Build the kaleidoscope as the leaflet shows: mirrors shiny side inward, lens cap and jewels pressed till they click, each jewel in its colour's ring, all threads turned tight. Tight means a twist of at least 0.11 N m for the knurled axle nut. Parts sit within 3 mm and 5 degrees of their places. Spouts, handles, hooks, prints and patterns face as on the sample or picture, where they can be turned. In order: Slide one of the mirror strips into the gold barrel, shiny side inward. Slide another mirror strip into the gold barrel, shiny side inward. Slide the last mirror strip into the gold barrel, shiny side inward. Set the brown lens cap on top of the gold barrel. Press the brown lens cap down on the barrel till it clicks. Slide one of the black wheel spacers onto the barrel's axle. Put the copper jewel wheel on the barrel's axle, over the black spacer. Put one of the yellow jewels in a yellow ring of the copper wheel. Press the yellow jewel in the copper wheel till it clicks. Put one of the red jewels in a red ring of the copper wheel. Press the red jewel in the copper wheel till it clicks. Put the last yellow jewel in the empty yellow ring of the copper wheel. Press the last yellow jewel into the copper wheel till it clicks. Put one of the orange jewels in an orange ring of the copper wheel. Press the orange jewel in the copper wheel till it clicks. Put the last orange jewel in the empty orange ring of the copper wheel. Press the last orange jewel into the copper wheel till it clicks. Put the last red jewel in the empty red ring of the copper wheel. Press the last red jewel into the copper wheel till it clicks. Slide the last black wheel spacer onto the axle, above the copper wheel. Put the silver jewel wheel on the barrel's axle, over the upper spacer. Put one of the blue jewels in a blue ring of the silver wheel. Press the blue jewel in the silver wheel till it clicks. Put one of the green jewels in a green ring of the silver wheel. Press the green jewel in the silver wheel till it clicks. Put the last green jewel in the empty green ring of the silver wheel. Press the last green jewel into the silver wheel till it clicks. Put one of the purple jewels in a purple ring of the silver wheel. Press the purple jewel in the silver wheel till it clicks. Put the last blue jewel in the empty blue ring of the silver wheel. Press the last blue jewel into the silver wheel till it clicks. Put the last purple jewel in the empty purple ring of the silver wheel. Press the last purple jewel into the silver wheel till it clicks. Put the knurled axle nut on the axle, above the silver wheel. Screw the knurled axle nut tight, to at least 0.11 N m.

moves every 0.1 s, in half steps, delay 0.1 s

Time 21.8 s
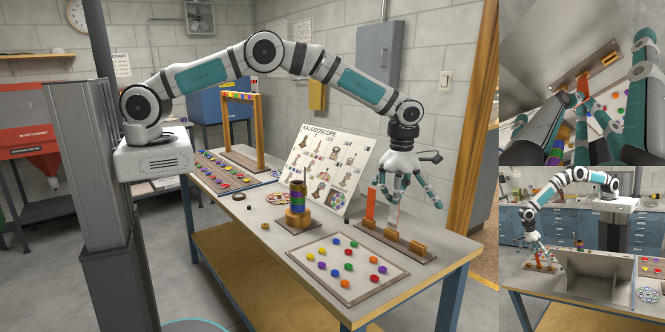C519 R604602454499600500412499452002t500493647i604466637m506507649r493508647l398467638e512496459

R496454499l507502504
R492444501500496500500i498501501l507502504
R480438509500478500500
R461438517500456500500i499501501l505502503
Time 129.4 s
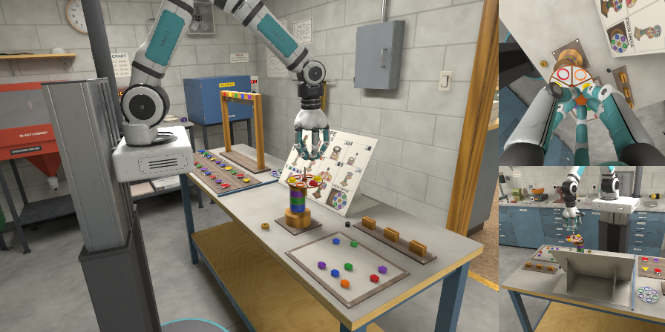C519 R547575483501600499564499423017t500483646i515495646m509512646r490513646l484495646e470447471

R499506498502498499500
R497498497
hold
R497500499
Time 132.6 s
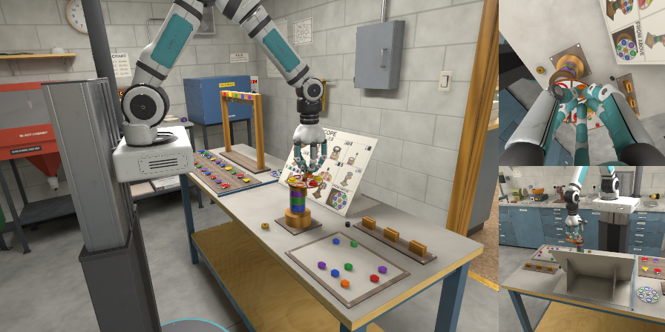C519 R547587486500600500565500424013t500486647i514495647m508511647r491512647l487496647e477451473

R497504499t500502500i499500500m499499500r501499500l502500500
R497508497t500499500i501500500m500500501r500501500l500500501
R499512496t500501499i498501499m499498499r501498499l502501499
R499516498t500501500i500500501m500499500r500499500l499500500
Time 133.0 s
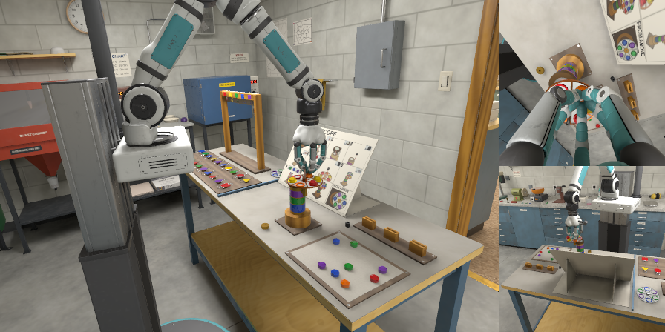C519 R547588486500600500565500424009t500488647i512496646m507510646r492511646l489496647e477451473

R497516499t500502499i497501499m498497498r502497499l504501498
R497520499t500505497i493502496m496494496r504494496l508502496
R495526497t500505497
R495530497
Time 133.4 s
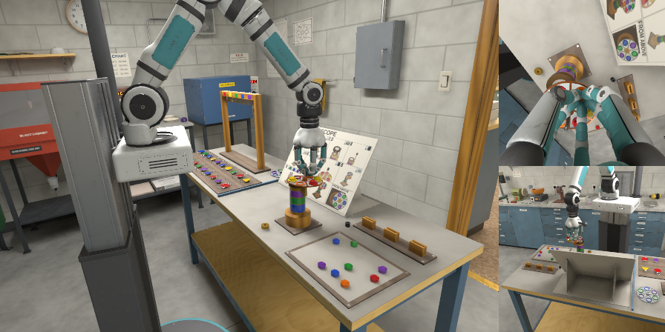C519 R547590486500600500565500424007t500488646i512496646m507509646r493509646l488496647e479453474

R495532497
hold
R497530497
hold
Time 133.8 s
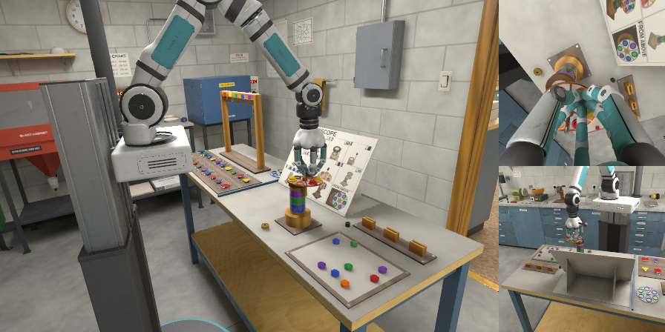C519 R547590486501600500565500424007t500489645i512496645m507509646r493510645l488497646e479453474

hold
R495516497
R495496497
R496462495
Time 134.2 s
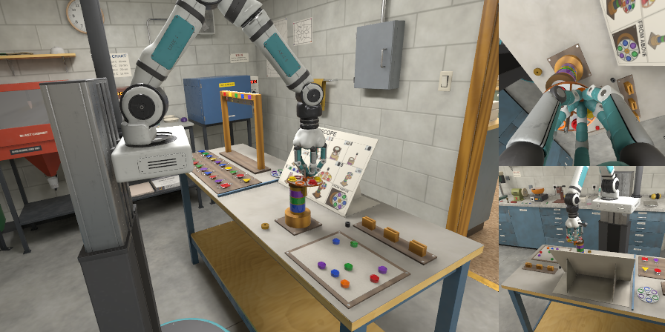C519 R547590486501600500565500424007t500489645i513496646m507509646r493510645l488497646e479453474

R498428492500498500500i493502497
R497416478500496500500t500499500i499500499m499499498r500500499l502501498
R498428461500494500500t500491501i508498501m505507501r495507501l492497500
R504464434500492500500t500486501i513496501m509512501r492512501l486495500
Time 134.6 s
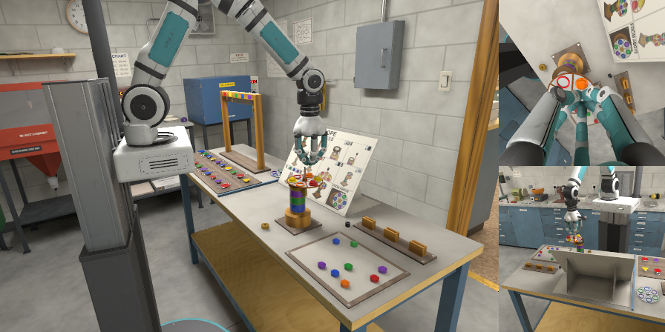C519 R547578484500600500566500425005t500489645i511496645m506508645r494509645l490497646e471448472

R508498413500492500500t500487501i512496501m508511501r492511502l487496501
R508524401500494500500
R508534399500494500500
R507540397500494500500
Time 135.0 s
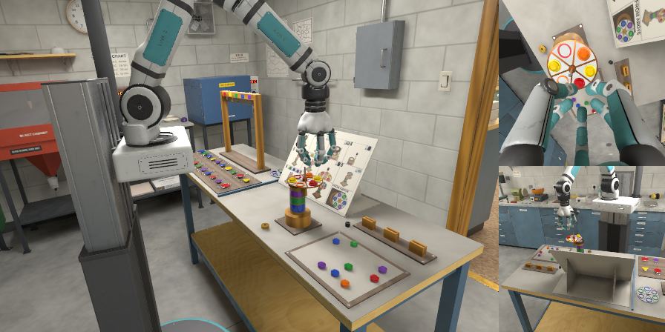C519 R548576468500600500570500428033t500475646i523492646m514519646r486520646l477493646e471447466

R506544400498494501500
R506546401497494499500
R508550405499494498500
R506554408500496500500
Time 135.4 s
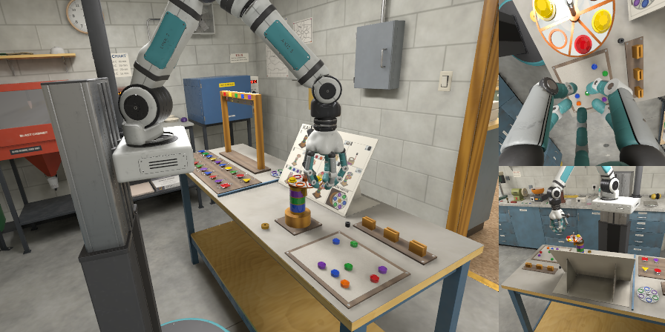C519 R551587444500600501573500432035t500474647i524492646m515521646r485521647l476492647e480454454

R506556408498496501500
R505560410497494499500
R504562415499494498500
R503566417499494498500
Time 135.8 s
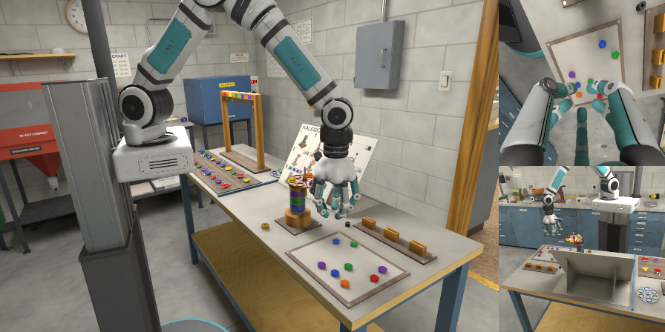C519 R552598426500600500576501434036t500474647i524492646m515521646r485521647l476492647e486460447

R506566420497494499500
R505562429498494501500
R503552444500496500500
R500542468499498498500
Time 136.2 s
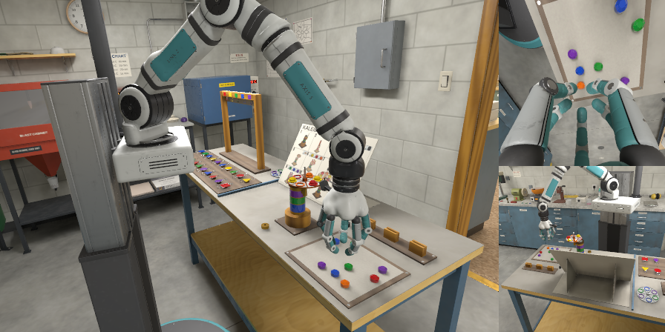C519 R554612409499600500578501438036t500474647i524492646m515521646r485521647l476492647e493472436

R499532490
R498516501
R496504501
R496498501
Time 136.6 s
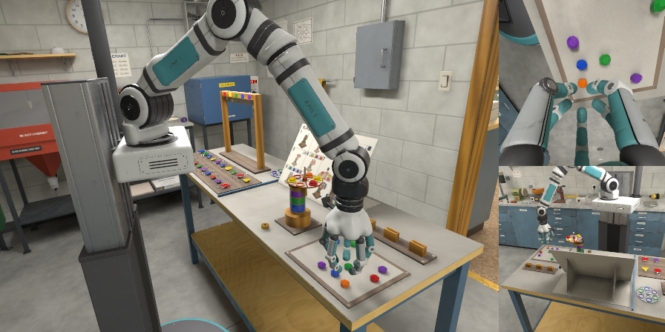C519 R554620405500600500579500439036t500474647i524492646m515521646r485521647l476492647e496478432

hold
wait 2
R499498503
R499498504
hold
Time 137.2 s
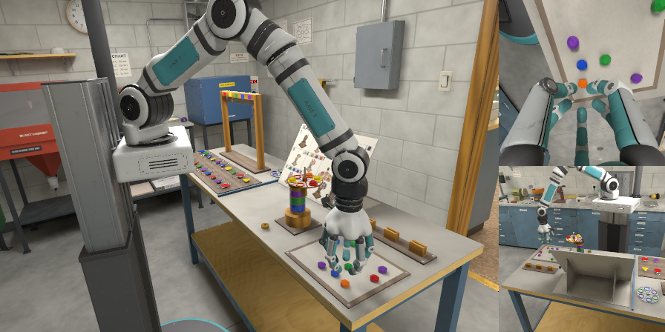C519 R554620405500600500579500439036t500474647i524492646m515521646r485521647l476492647e496477432

hold
hold
R498512501t500501499i499501499m499499499r501498499l502501499
R498528501500502500500t500505498i494502497m496495497r504494497l507502497
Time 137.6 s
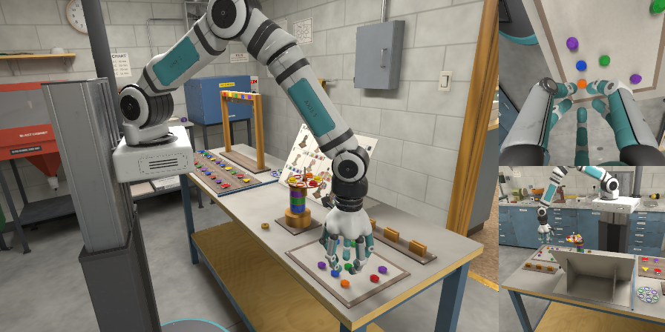C519 R554620405500600500579500439035t500474646i524492646m515521646r485521647l476492647e496477433

R498548501t500501500i499500500m499500500r501499500l502500500
R499556498500502500500t500503499i496501499m498497499r503496498l504501498
R497548499t500505498i493502497m496494497r504494497l507502497
R498530501t500499501i502500501m501501501r499501501l499500501
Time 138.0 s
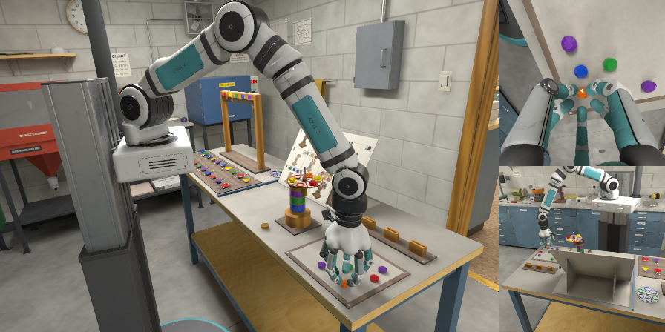C519 R554630405499600500578501438028t500477645i521493645m513518645r488517645l480493645e499484431

R498514501499498498500t500501502i500500502m500500502r500500502l500500502
Rt500501502i501500503r500501503l499500503
R498498501500498500500t500504500i498501501m499498501r502498501l502501501
Rt500505500i496501500m498497500r503496500l504501500
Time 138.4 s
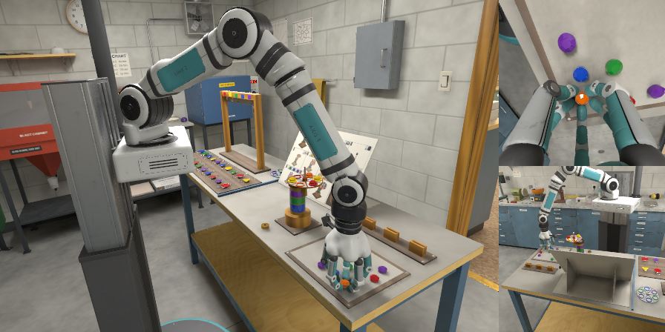C519 R554633405500600500579500438024t500480646i520494647m512517646r489516647l481494647e501487430

Rt500505500i495502500m497496500r503496500l505502500
Rt500504500i495501500r503496500l505501500
Rt500499500i500500499m500501500r500500499l503501500
Rt500504498i495502497m497496497r503495497l505501497
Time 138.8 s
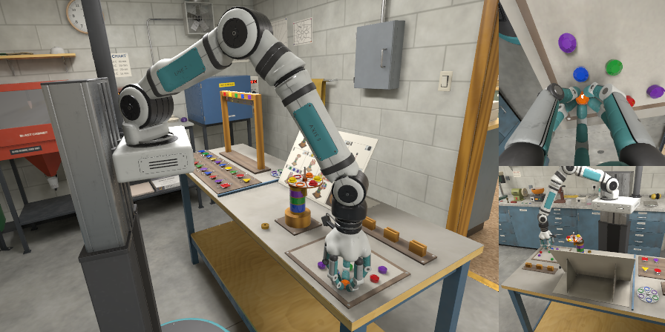C519 R554633405500600500579500439019t500483647i517494648m511515647r490514648l484495648e501487430

R498498501t500507496i490503494m494492495r506491494l509503494
R498486501t500510495i487504493m492489493r508489493l512504492
R497472503l511504493
R494458513500498500500
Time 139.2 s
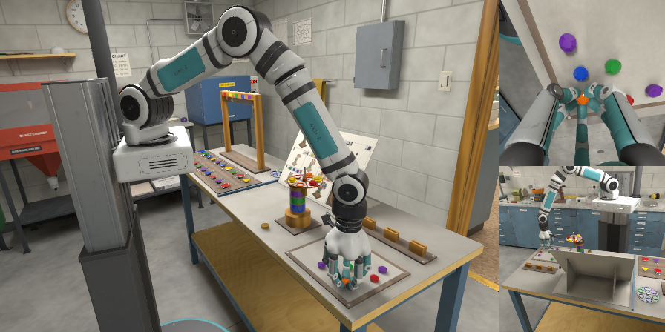C519 R554632405500600500579500439017t500484646i517495646m510514646r491513646l486495646e501487430

R493448523500494500500
R488436542500490500500t500508496
R484426555500488500500
R483422564500486500500
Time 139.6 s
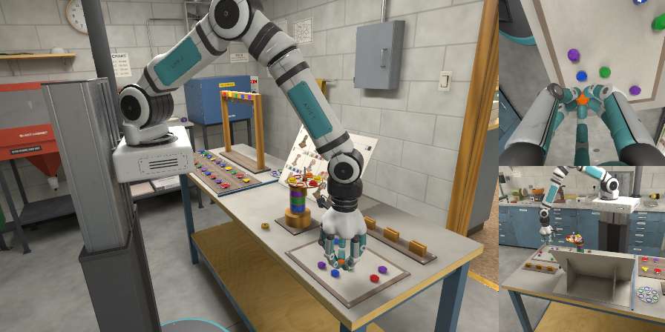C519 R552620412500600500582500443017t500484646i517495646m510514646r491513646l485495646e497478434

R481424567500484500500
R481428571500484500500
R479432574500486500500
R479434574501486502500
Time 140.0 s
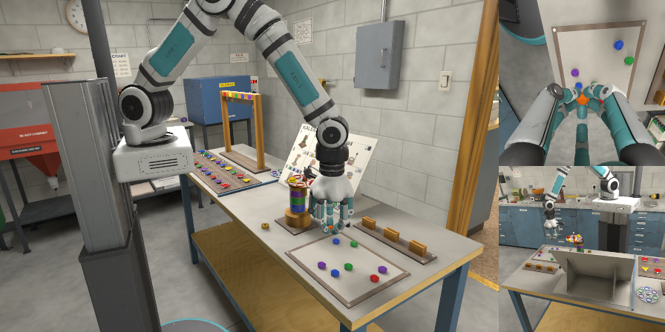C519 R549604426500600500588499452017t500484646i517495646m510514646r491513646l485495646e489463445

R480436576503484501500
R479440578502484499500
R477444581500486500500
R478446583501486502500
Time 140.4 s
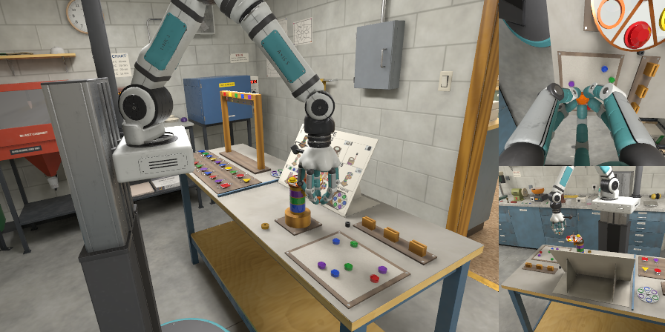C519 R544591443501600500593499463017t500484646i517495646m510514646r491513646l485495646e479453454

R478450583501486502500
R477454579502486499500
R479458572502488499500
R485468553502492499500i488504494l510502495
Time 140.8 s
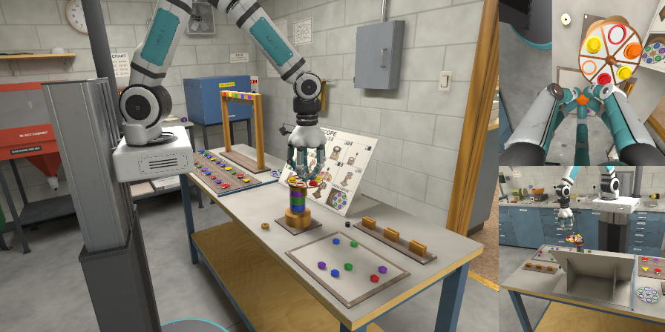C519 R539580463501600500596499473017t500484646i517495646m510514646r491513646l485496646e467445464

R489480533501494502500
R494492514
R499496503
hold
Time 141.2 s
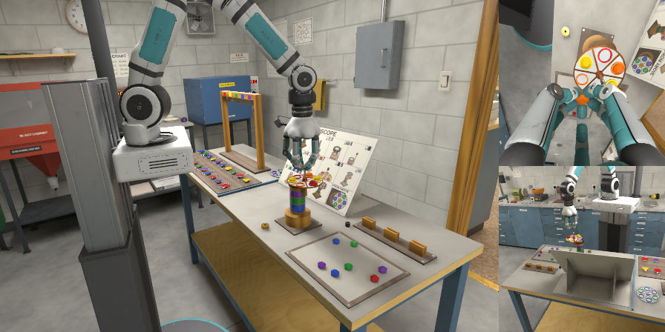C519 R538577467500600500597500476017t500484646i516495646m510514646r491513646l485495646e465444466

hold
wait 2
R499500496
Rm494490494l511503494
hold
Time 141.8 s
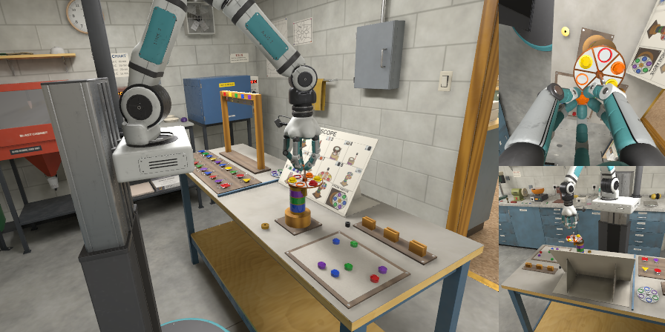C519 R538577467500600500597500476017t500484646i516495646m510514646r491513646l485495646e465444465

hold
R494510502
R491526505500498500500
R490546507
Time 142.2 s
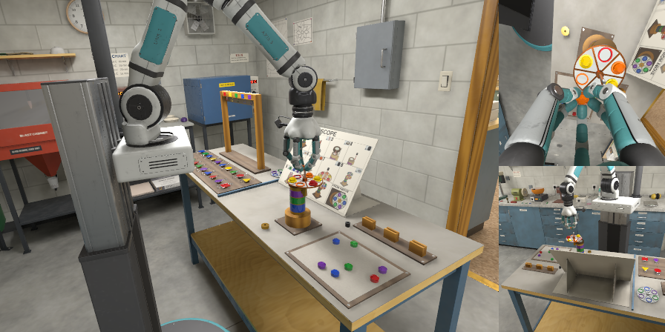C519 R538578467500600500597500476017t500484646i516495646m511514646r491513646l485495646e465445466

R490556507500498500500t500506496i491503495m495493495r505492495l508503495
R493546504t500502499i497501499m498498499r502497499l503501499
R496528499t500499500i501500500m500501500r500501500l499500500
R497512497
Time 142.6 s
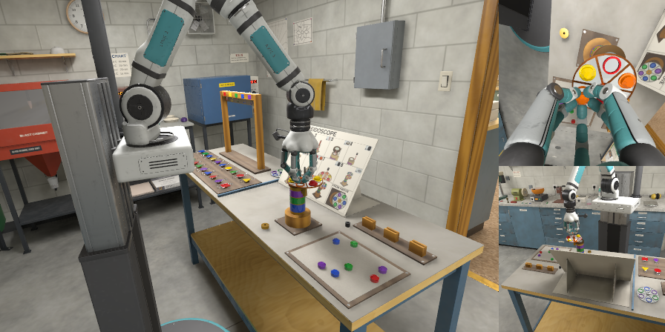C519 R537589469499600500597501477018t500483646i517494647m511514646r490514647l485495647e473448466

Rt500499500m501500500r500501500
Ri501500500m501500500r499501500l499500500
Rt500498500i502499500m501502500r498502500l498499500
Ri502499499m501502499
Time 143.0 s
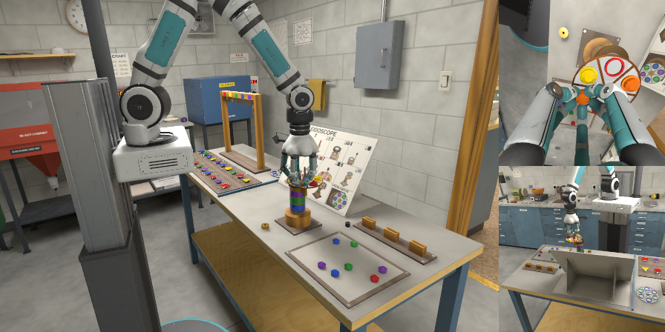C519 R537590469500600500597500477021t500482647i518494647m512515647r490515647l484495647e473448466

R498492501
R498484501t500502500i498501500m499499500r501498500l502501500
R499480498t500505500i495502501m496496501r503495500l505502500
R499480498t500505500i491503501m494493501
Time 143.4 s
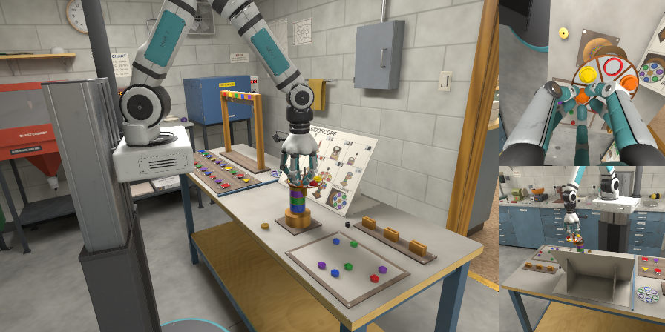C519 R537589469500600500597500477024t500481647i520493646m513517646r488516647l482494647e472448466

R499488498t500505500i495502500m497496500r504495500l505502500
R497494499t500504500i495502499m497495499
R497498499t500507497i491503495m495492495r506492495l509503495
R497502499t500501500i498500500m499499500r501498500l501500500
